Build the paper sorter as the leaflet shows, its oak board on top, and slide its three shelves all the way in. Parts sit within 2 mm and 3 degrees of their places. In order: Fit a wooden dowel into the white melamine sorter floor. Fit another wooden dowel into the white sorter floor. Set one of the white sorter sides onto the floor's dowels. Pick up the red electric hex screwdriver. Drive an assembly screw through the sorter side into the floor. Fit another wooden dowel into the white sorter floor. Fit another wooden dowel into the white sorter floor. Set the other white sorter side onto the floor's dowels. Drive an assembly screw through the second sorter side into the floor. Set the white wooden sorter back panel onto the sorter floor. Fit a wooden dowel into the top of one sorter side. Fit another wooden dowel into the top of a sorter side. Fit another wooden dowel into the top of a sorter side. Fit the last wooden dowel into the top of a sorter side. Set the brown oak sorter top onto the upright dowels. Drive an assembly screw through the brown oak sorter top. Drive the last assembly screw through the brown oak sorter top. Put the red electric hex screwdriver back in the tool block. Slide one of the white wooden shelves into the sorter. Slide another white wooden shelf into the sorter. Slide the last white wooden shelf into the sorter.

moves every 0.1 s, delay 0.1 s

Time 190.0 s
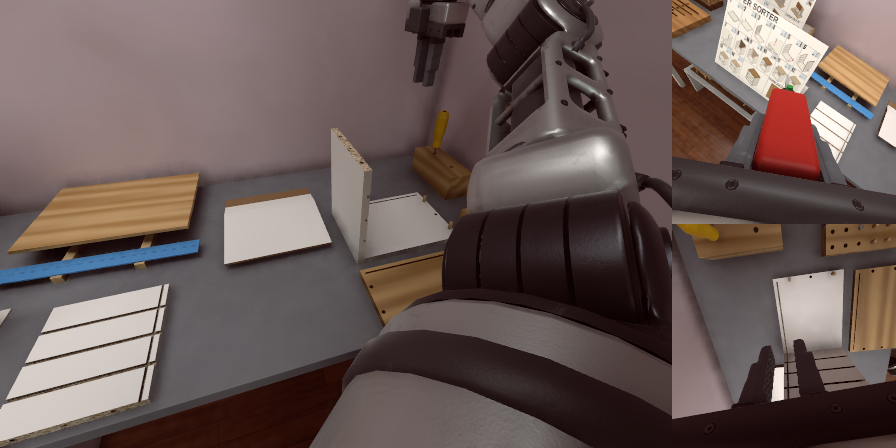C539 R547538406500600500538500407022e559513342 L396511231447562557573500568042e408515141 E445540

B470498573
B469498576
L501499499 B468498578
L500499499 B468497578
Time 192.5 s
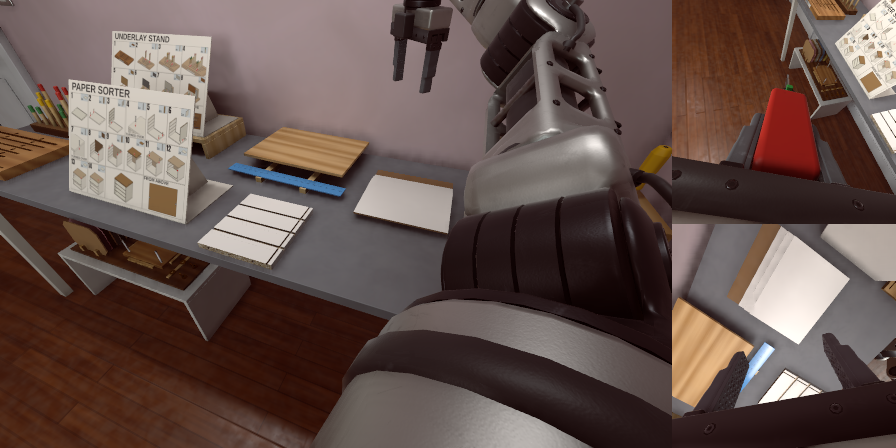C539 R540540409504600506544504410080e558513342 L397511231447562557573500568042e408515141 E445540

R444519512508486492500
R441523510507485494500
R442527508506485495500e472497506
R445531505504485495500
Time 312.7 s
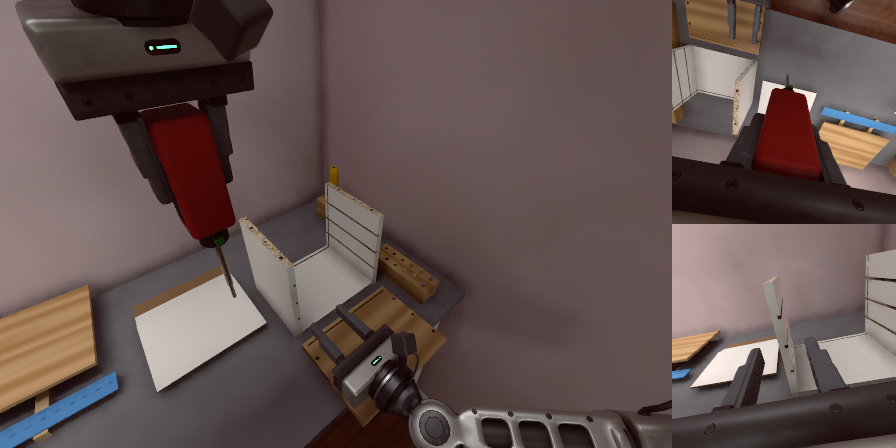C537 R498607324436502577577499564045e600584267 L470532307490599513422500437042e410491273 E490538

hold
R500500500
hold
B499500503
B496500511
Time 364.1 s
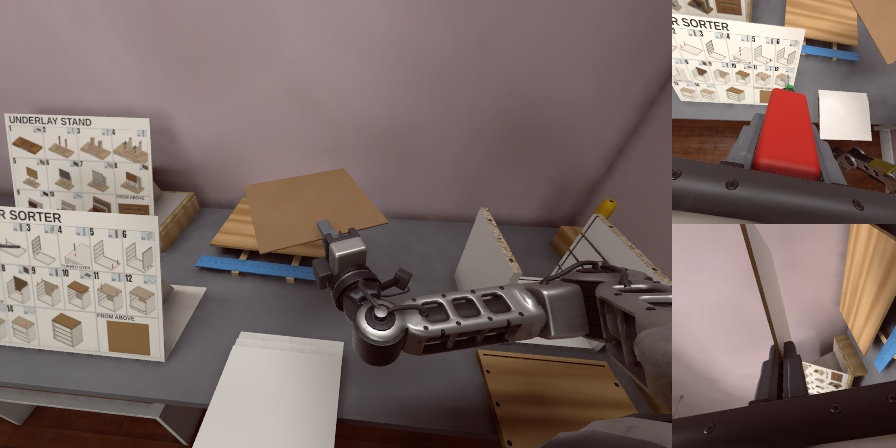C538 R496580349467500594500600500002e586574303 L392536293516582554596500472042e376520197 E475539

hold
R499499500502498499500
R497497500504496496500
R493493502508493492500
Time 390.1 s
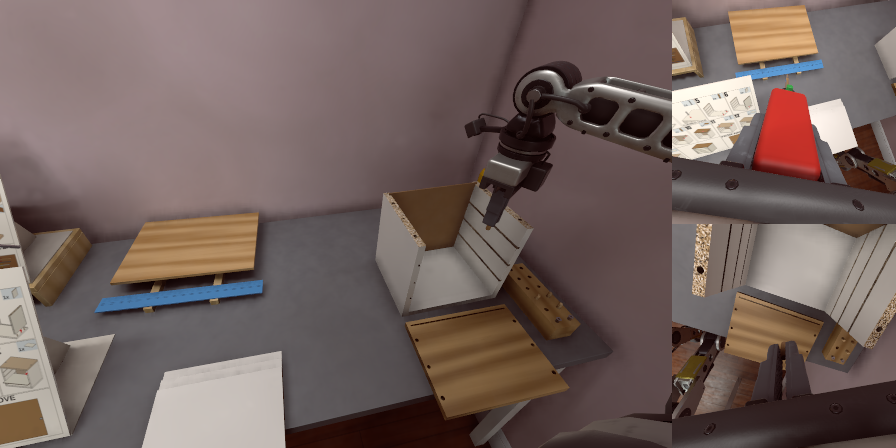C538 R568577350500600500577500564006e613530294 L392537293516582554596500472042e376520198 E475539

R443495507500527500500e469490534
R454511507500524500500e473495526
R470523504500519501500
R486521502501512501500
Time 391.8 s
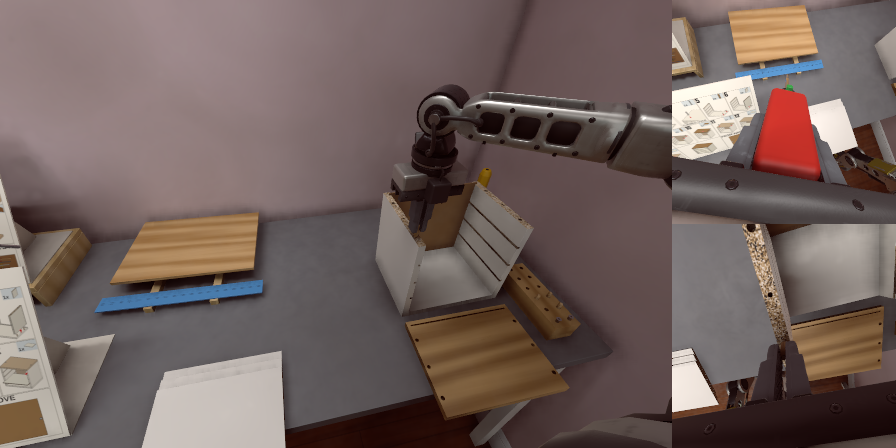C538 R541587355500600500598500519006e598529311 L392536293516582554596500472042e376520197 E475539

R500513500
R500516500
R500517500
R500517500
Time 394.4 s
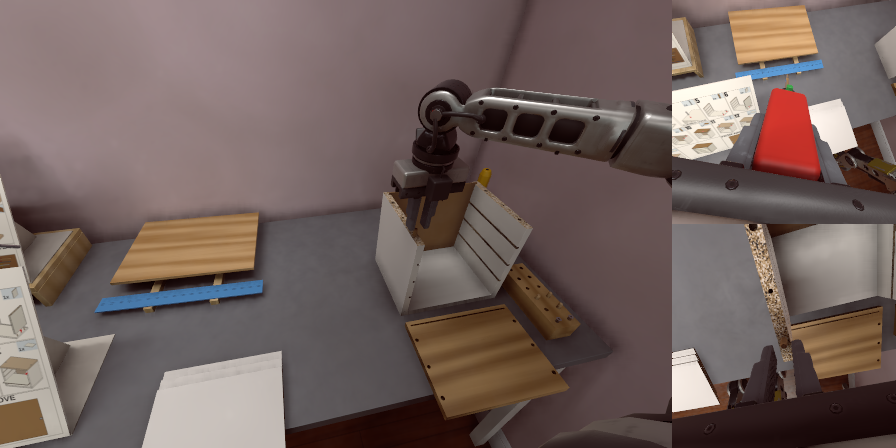C538 R541585355500600501598500519018e598529310 L392536293516582554596500472042e376520197 E475539

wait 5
R501501499500500500482
hold
hold
R500502500
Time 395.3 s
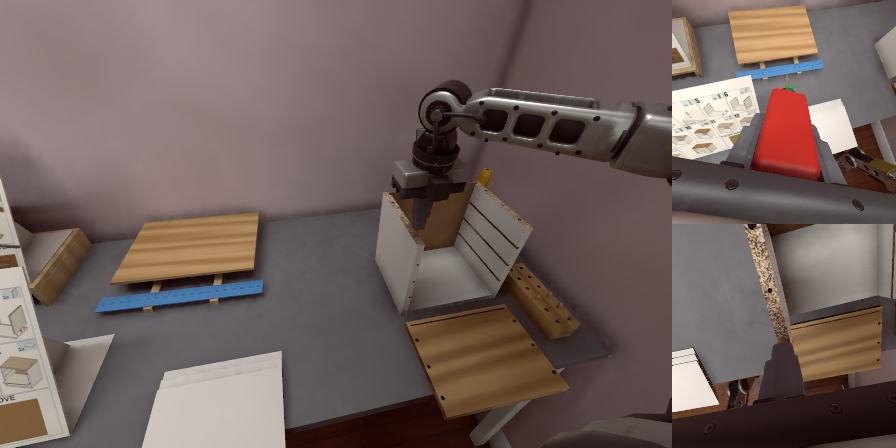C538 R541585354500600501598500519000e598529310 L392536293516582554596500472042e376520198 E475539

R500505500
R500509500
R500511500
R500516500
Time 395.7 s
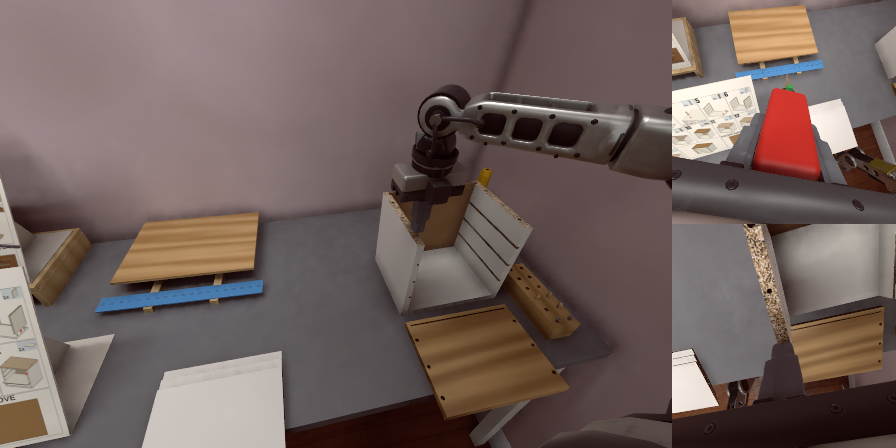C538 R541587355500600501598500519000e598530310 L392536293516582554596500472042e376520198 E475539

R500521500
R501524500
R501523500 L500500503
hold
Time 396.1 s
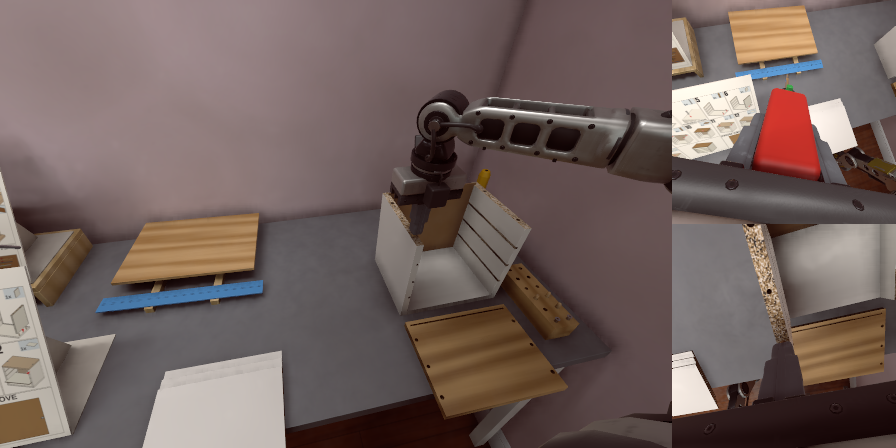C538 R541588355500600503598500518000e599531311 L392537293516582555596500472042e376520198 E475539

hold
hold
R502522501
hold
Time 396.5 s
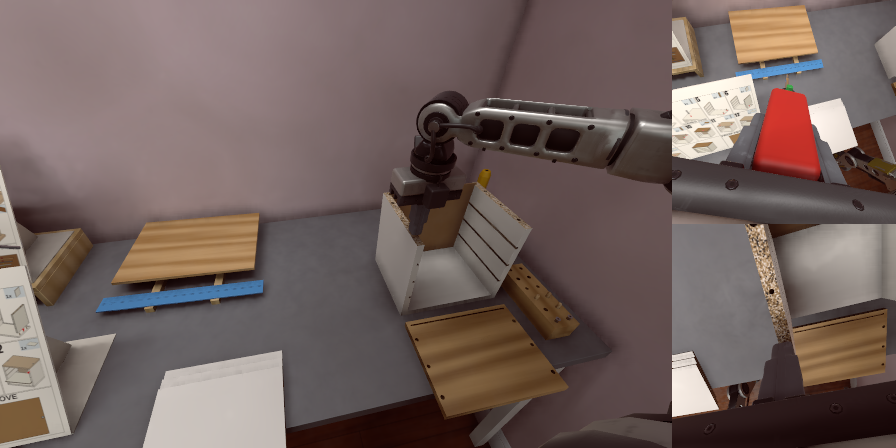C538 R540588356499600503598500518000e599531311 L392537293516582555596500472042e376520199 E475539

hold
hold
R503522500
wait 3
R502506501499500500522
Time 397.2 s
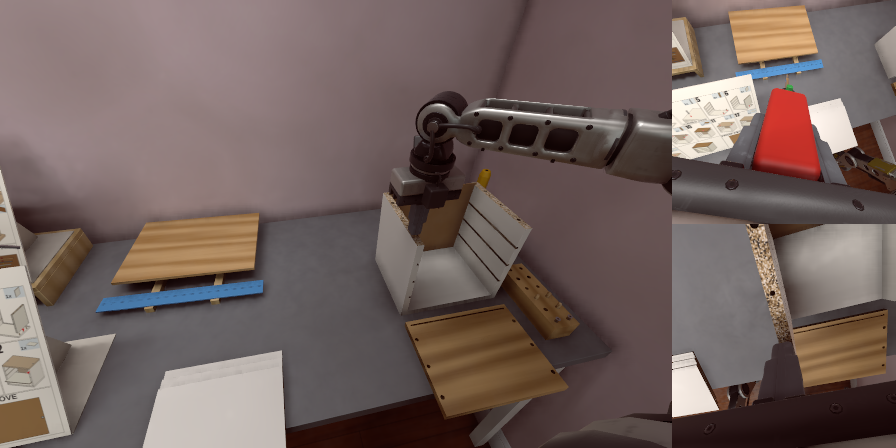C538 R540589356499600503598500519000e598531311 L392537293516582555596500472042e376520198 E475539

R503506499
R503494500
R500472498
R503463495501500500500
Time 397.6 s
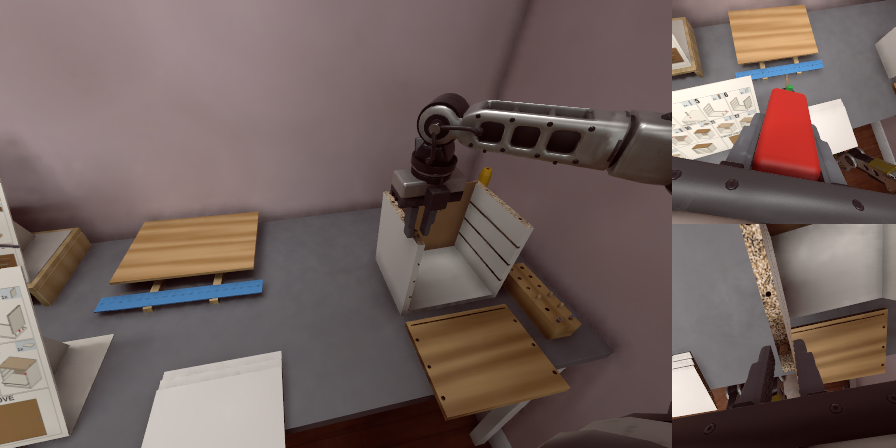C538 R541588354500600502598500518022e599530310 L392536293516583554596500472042e376520197 E475539

R511468493
R525481489
R539496486
R550512487
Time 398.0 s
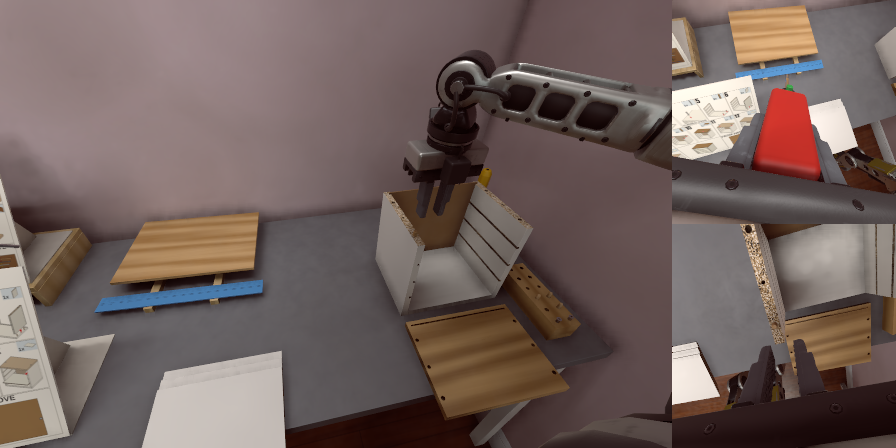C538 R546576352500600503598500518022e603528306 L392536293516582554596500472042e376520197 E475539

R555524491
R555532495499499500500
R554535498
R552538500499500500500
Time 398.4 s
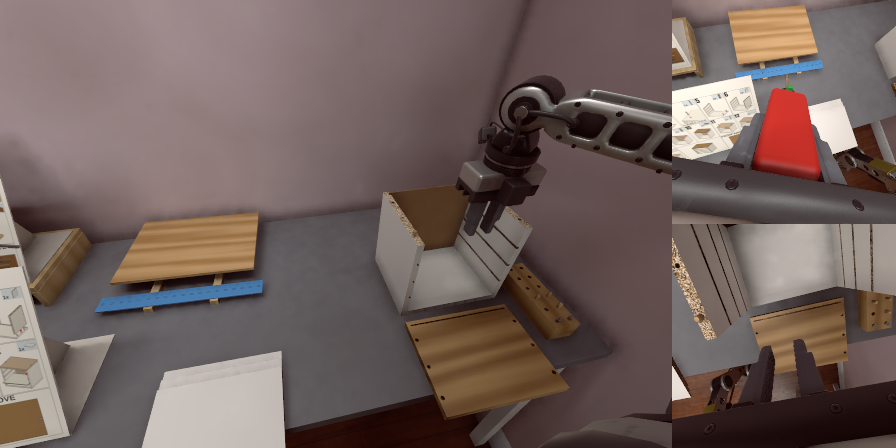C538 R568584347499600503598500519022e615532290 L392536293516582554596500472042e376520198 E475539

R551539502
R550541503
R549542504500500499500
R548543505499500499500
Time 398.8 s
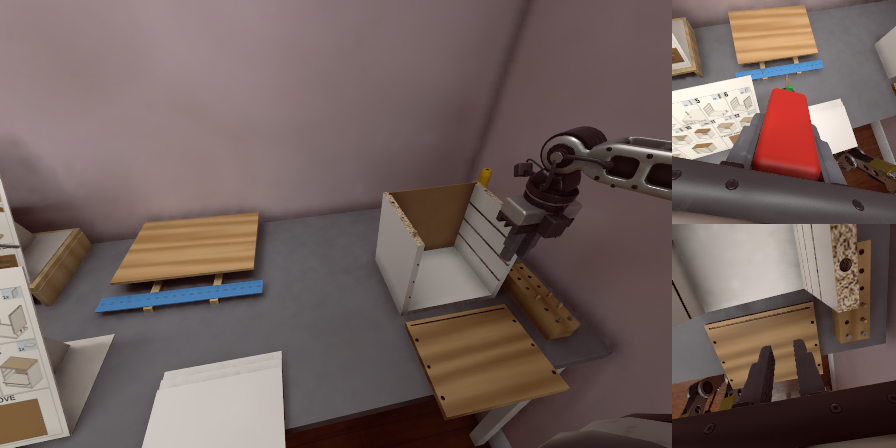C538 R591601347499600501598501519022e619533282 L392536293516582554596500472042e376520197 E475539

R546543506
R541539505
R535534504
R524524504
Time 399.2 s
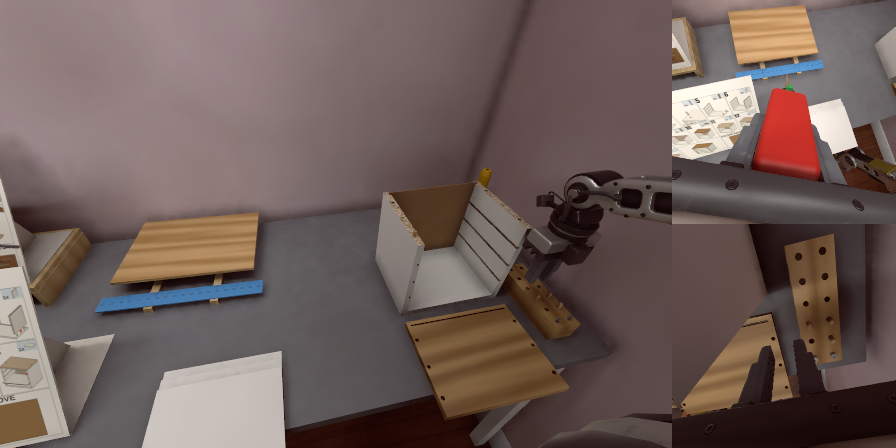C538 R610619349500600500598500519022e618533284 L392536293516582554596500472042e376520197 E475539

R514515503
R506507501
hold
hold
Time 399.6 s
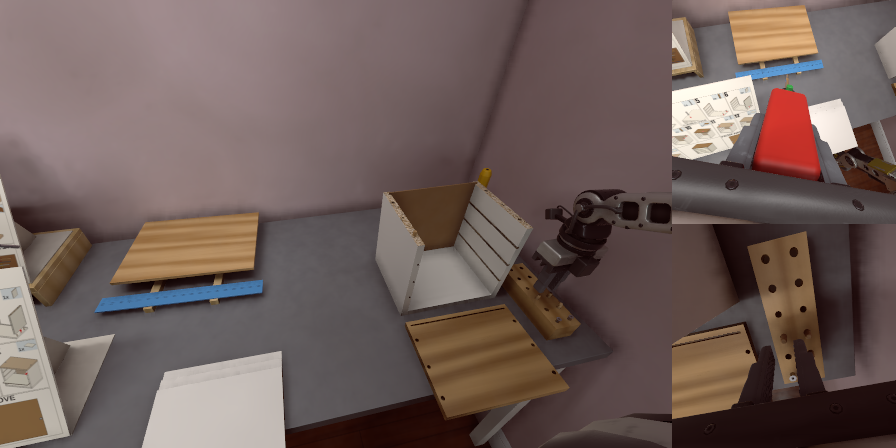C538 R618627350500600500598500519022e616535288 L392536293516582554596500472042e376520197 E475539

hold
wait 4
R499505500
R499510500
R499515500
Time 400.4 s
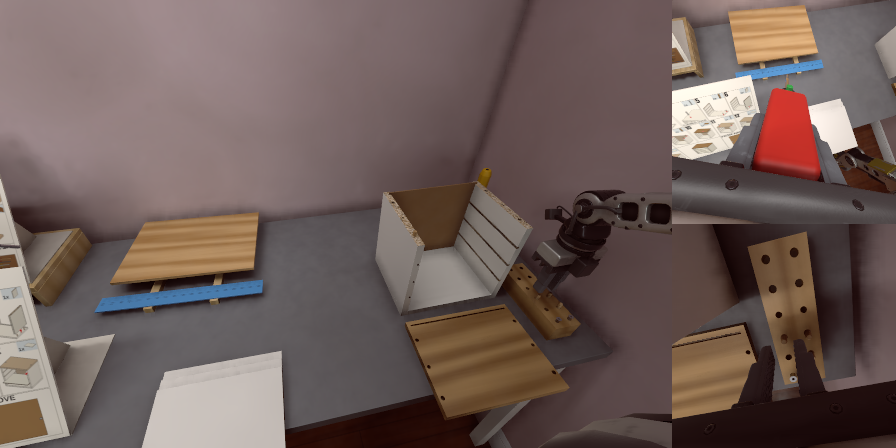C538 R618627350500600500598500519022e616535288 L392536293516582554596500472042e376520198 E475539

R500517500
R500515500
R501511500
R500506500
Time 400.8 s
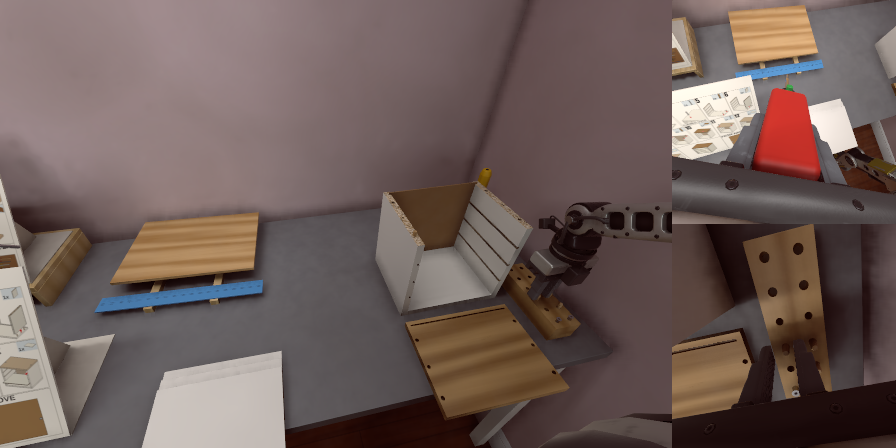C538 R617634350500600500598500519022e614537291 L392536293516582554596500472042e376520197 E475539

hold
hold
hold
R500500500500500500478
hold
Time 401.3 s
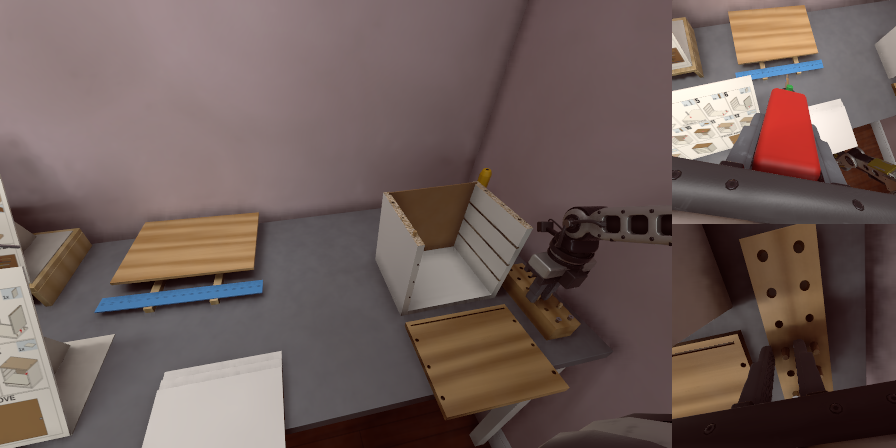C538 R617635350500600500598500519022e614537292 L392536293516582554596500472042e376520197 E475539

hold
hold
R500498500
R500494500
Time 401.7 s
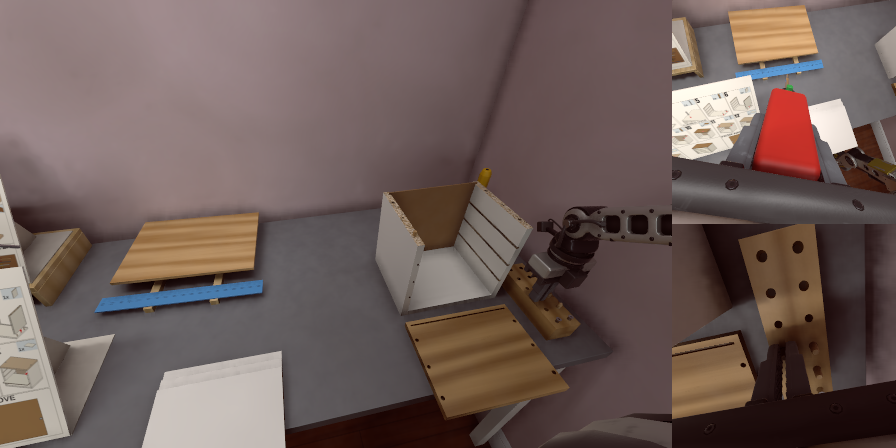C538 R617635350500600500598500519006e614537292 L392537293516582554596500472042e376520197 E475539

R500487499
R501480497
R498475493500502500500
R494472487499505500500
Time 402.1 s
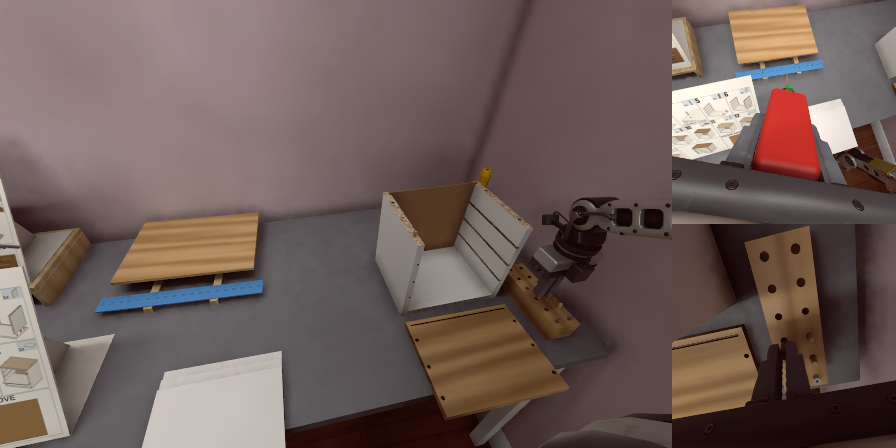C538 R617629349500600501598500519006e616536289 L392537293516582554596500472042e376520197 E475539

R485469486499507500500
R472465489500509500500
R460463496500511500500
R453463503499512500500
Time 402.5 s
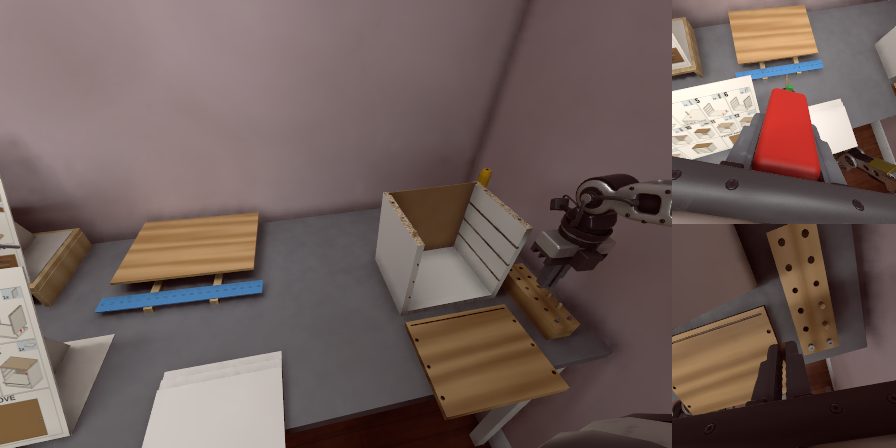C538 R608614345501600501600499507006e620532279 L392536293516582554596500472042e376520198 E475539

R451465509499513501500
R450467513499513501500
R449468515500512500500
R449470517500512500500
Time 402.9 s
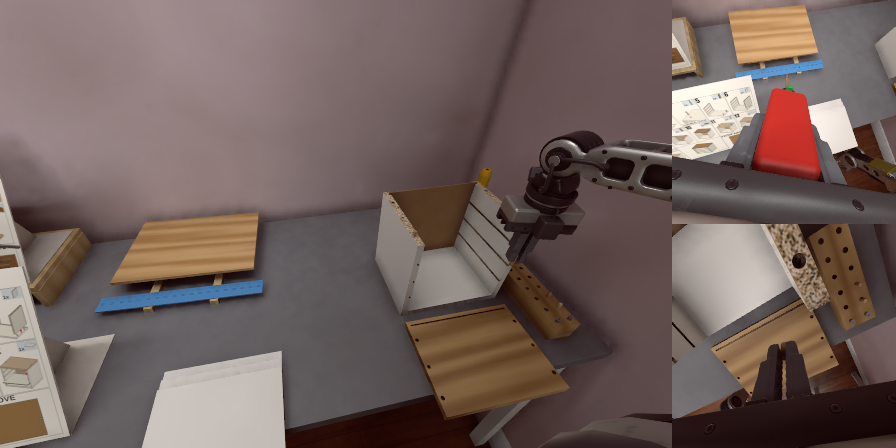C538 R587599349500600500599500488006e618532283 L392536293516582554596500472042e376520198 E475539

R449472520500513500500
R449473522499513500500e474499539
R449475525500512500500e469495539 Le500500499
R449477526500512500500
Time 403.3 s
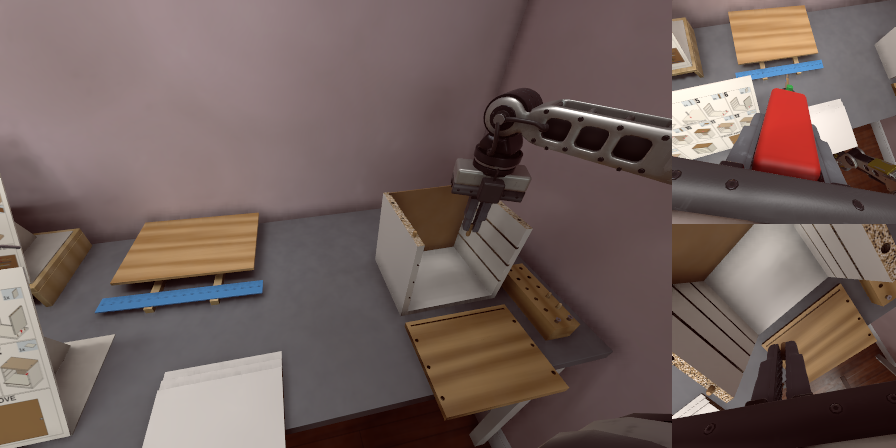C538 R565587358500600499595499470006e610533298 L392537293516582554596500472042e376520197 E475539

R450480529500512500500
R451484533500512501500
R456491534501512501500
R464499533501510500500
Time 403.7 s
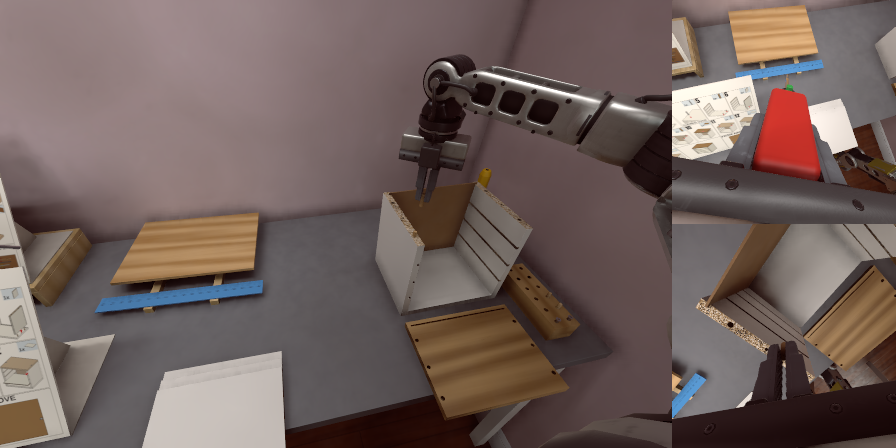C538 R544579372500600499588500453006e592531315 L392537293516582554596500472042e376520197 E475539

R476505528501508500500
R488508520501505500500
R497506512501503500500
R500503505
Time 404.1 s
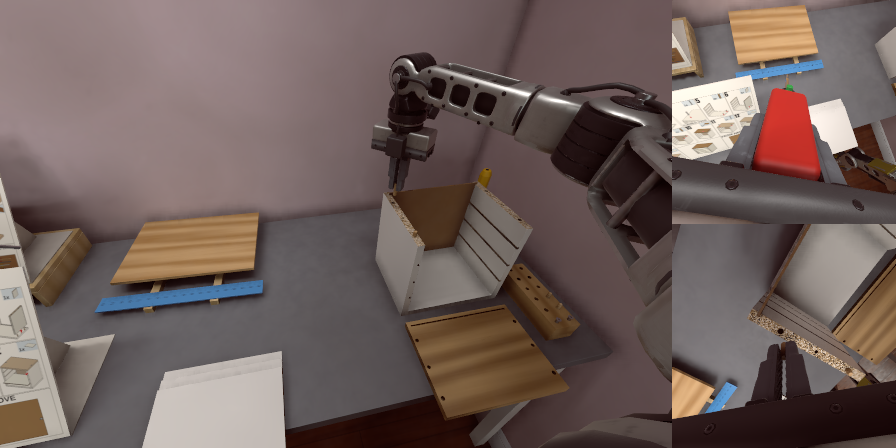C538 R535581382500600499583500444006e577531323 L392537293516582554596500472042e376520197 E475539

hold
hold
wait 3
R501500499
hold
